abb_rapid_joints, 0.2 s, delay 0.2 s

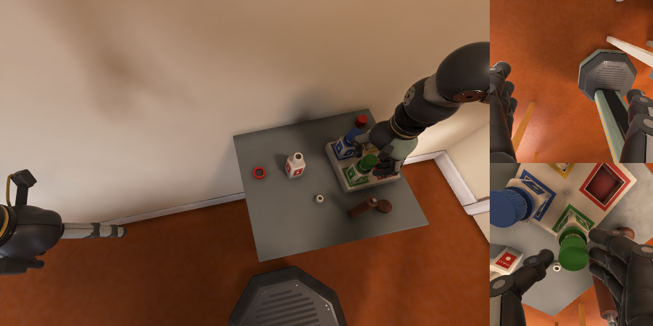R joints 123 48 -129 115 -68 14 -69, 481 -275 146, 0 1 -100, -75 -66 -1, 40, tips 0 -30 145, 23 28 147, 0 28 147, -23 28 147. L joints -10 132 15 123 -65 34 -130, 411 380 278, 0 0 -100, 0 -100 0, 126, tips 0 76 145, 23 -74 147, 0 -74 147, -23 -74 147. Torso joints 692. Base. Camera 295 65 707, 41 -4 -91, -22 -97 -6
T_ROB_R: MoveAbsJ [122.7,47.8,-128.7,115.3,-68.5,13.5,-68.6], vmax, fine, tool0;
T_ROB_R: g_MoveTo 40.3;
T_ROB_R: Set_thumb [0.0,-29.7,144.9];
T_ROB_R: Set_index [23.0,27.9,146.7];
T_ROB_R: Set_middle [0.0,28.3,146.6];
T_ROB_R: Set_ring [-23.0,28.0,146.7];
T_ROB_L: MoveAbsJ [-9.9,131.8,14.7,123.2,-65.4,34.0,-129.8], vmax, fine, tool0;
T_ROB_L: g_MoveTo 126.1;
T_ROB_L: Set_thumb [0.0,75.7,144.9];
T_ROB_L: Set_index [23.0,-74.1,146.5];
T_ROB_L: Set_middle [0.0,-74.1,146.5];
T_ROB_L: Set_ring [-23.0,-74.1,146.5];
Set_torso [692.0];
Set_base [0.0,0.0,0.0];

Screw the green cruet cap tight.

T_ROB_R: MoveAbsJ [122.9,47.7,-129.0,115.6,-68.2,13.4,-97.3], vmax, fine, tool0;
T_ROB_R: g_MoveTo 30.5;
T_ROB_R: Set_thumb [0.0,-24.7,144.9];
T_ROB_R: Set_index [23.0,22.9,146.7];
T_ROB_R: Set_middle [0.0,23.3,146.6];
T_ROB_R: Set_ring [-23.0,23.0,146.7];
T_ROB_L: MoveAbsJ [-10.0,131.8,14.6,123.3,-65.3,33.9,-129.8], vmax, fine, tool0;
Set_base [0.0,-0.1,0.0];
